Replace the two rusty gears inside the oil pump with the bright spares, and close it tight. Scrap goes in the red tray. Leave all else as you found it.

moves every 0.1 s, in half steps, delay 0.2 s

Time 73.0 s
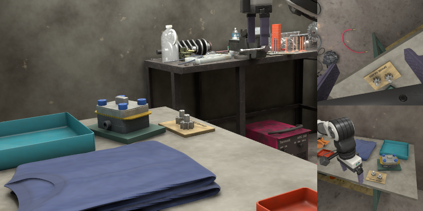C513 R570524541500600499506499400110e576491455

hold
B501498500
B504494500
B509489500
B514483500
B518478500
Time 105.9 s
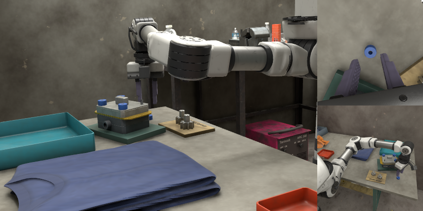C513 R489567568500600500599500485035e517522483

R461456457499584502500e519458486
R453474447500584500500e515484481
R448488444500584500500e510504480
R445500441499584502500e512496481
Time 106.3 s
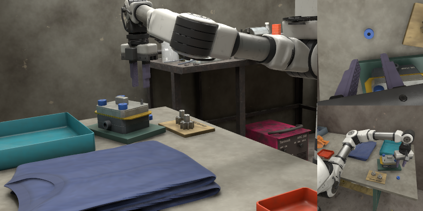C513 R484553562500600500571500430035e521511481

R445502441499584502500e510496485
R446500440499584502500e506506487
R448502441499584502500
R448502444499582502500
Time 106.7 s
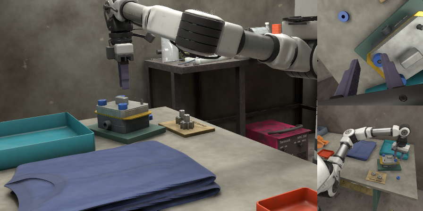C513 R472552550500600501517501401035e523510477

R454502449497570501500
R464502460497556501500
R481502478499532502500
R494500494500512500500
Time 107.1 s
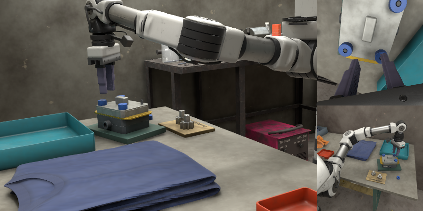C513 R461552538500600500460500408035e523514475

hold
hold
R500516500
R499532502500498500500
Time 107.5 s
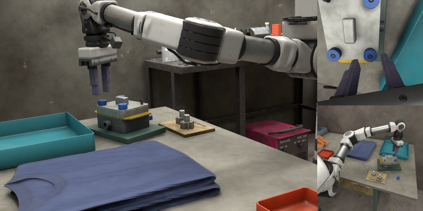C513 R459552535500600500447500415035e523514475

R499540502
R500534500
R500520500
hold
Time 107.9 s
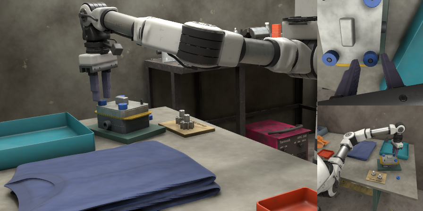C513 R458558535501600500448500415035e523517475

hold
R500500500500500500464
hold
hold
hold
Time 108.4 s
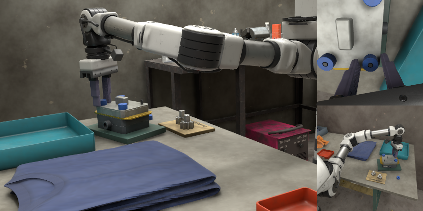C513 R458560535500600500448500415035e523518474

hold
hold
R502498501500492500500
R500498500500456500500
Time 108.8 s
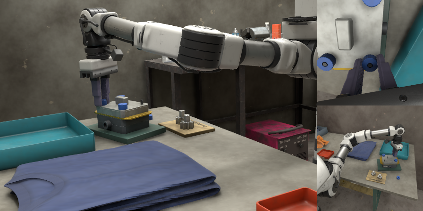C513 R458560535500600500448500415023e523518474

R502498501500414500500
R502498501500394500500
R502498501500390500500
R502498501502390501500
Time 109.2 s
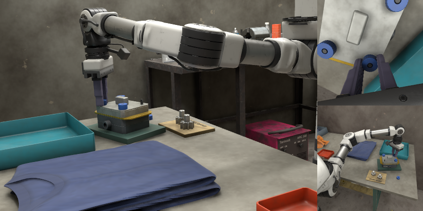C513 R458560535500600500488500401023e523517474

R502498501502392501500
R501498503503392499500
R501498503503390499500
R501498503503390499500
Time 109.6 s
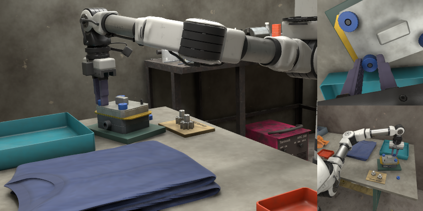C513 R458560535500600499563500423023e524514474

R501498503503390499500
R501498503502390501500
R501498503502390501500
R500498504502392501500
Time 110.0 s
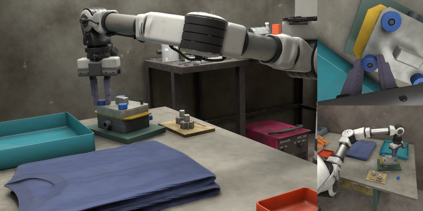C513 R458560535500600500600500494023e524511474

R500498504502392501500
R498498503502390501500
R498498503502390501500
R498498503502390501500
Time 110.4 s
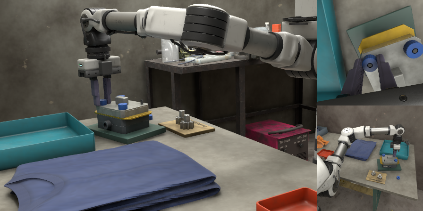C513 R459560535500600499573500568023e525508475

R498498503502390501500
R498498503502392501500
R498498503502392501500e502492501
R498498503502390501500e498510496
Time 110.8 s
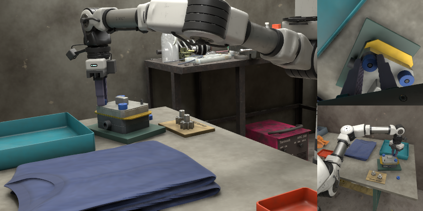C513 R459560535500600499501501600023e526503476

R498498503502390501500
R499498502502390501500
R499498502502390501500e502502497
R499498502502390501500
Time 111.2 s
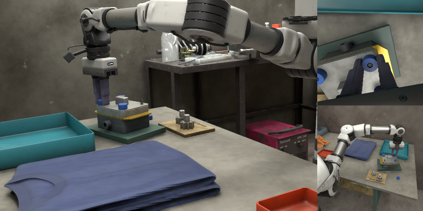C513 R459560535501600499428501569023e526502476

R499498502502390501500e503494499
R499498502502390501500
R499498502502398501511
R499498502502436501500
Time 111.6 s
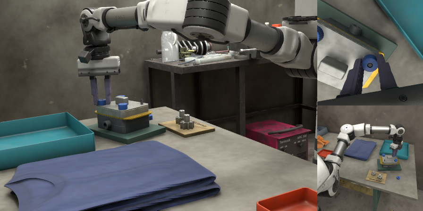C513 R458560535501600500400501495023e527501476

hold
hold
R500500500500500500500
hold
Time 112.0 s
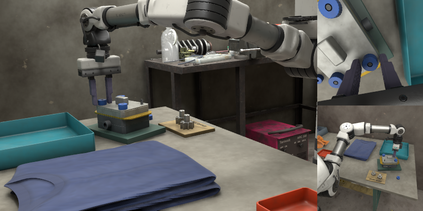C513 R458560535500600500409500458034e527498477

hold
hold
R501500498500546500500
R501500498499592502500
R500500500499610502500
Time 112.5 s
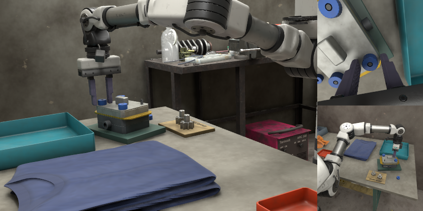C513 R458560535500600500408500461034e527499477

R500500500500610500500
R500500500500610500500
R500502500499610502500
R500500500499612502500
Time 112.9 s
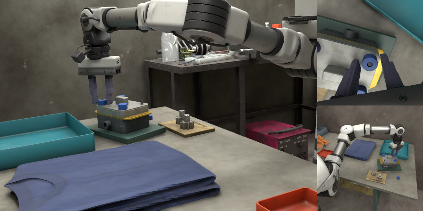C513 R458560535500600500408500539034e526503475

R500500500499612502500
R500500500500610500500
R500500500498610499500
R500500500499610502500
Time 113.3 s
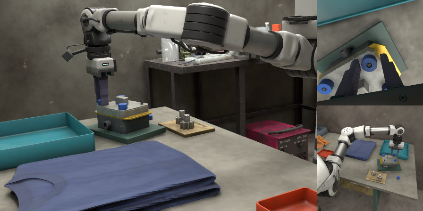C513 R459560535500600500467500594034e526507474

R500500500499612502500
R500500500500612500500e494524498
R500500500500610500500
R498502499499610502500
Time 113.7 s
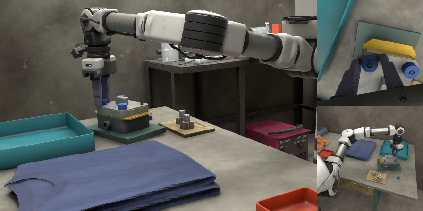C513 R459560535500600500547500588034e525511474

R500500500499610502500
R500500500498610499500
R500500500498612499500
R500500500500612500500
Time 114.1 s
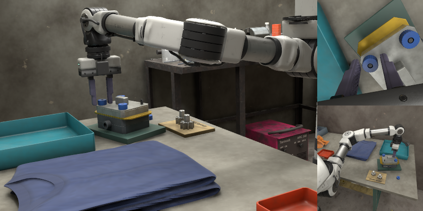C513 R458560535500600500596500526034e524514474

R500500500499610502500
R500500500499610502500
R500500500500604500500
R500500500500566500500
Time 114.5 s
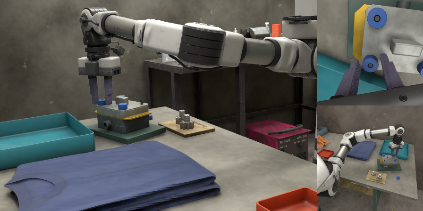C513 R458560535500600500585500447034e523517474

hold
hold
R500500500500500500466
hold
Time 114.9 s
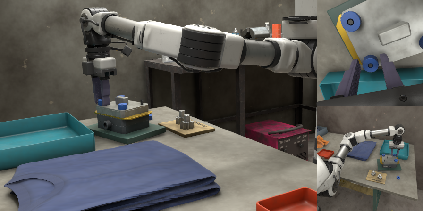C513 R458560535500600500558500418034e523518474

hold
hold
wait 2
R499500502500492500500
R499500502500454500500
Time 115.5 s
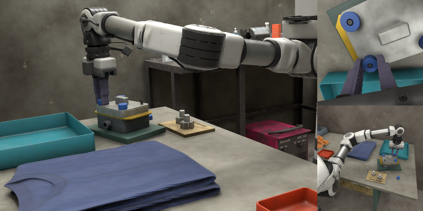C513 R459560535500600500558500418023e523518474

R499500502500414500500
R499500502500392500500
R499500502502388501500e504494498
R500500500503388499500
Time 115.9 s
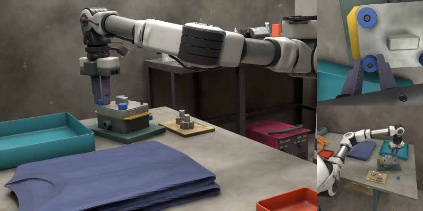C513 R459560535500600500586500450023e523517474

R499500502503390499500
R499500502500390500500
R499500502500388500500
R499500502502388501500
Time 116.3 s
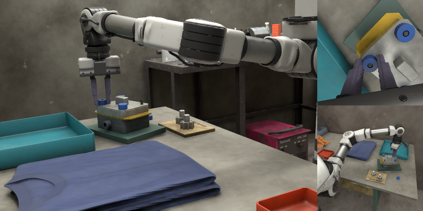C513 R458560535500600500596500529023e524515474

R499500502502390501500
R499500502503390499500
R499500502503390499500
R499500502501388498500e501492503
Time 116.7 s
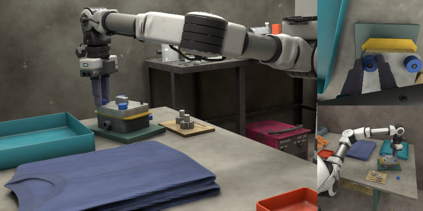C513 R458560535500600500543501590023e524511474

R501500503501388498500
R501500503502390501500
R501500503502390501500
R501500503502390501500
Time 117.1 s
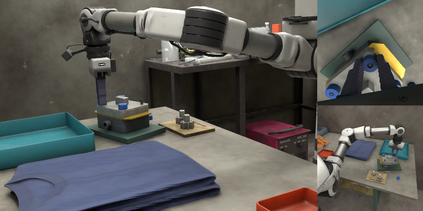C513 R458560535500600499463501593023e525509475

R501500503503390499500
R501500503503388499500
R501500503502388501500
R501500503502390501500
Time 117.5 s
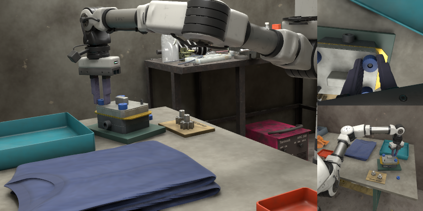C513 R458560535500600500407500536023e526504475

R501500503502398501511
R501500503500436500500
R500500504500476500500
hold
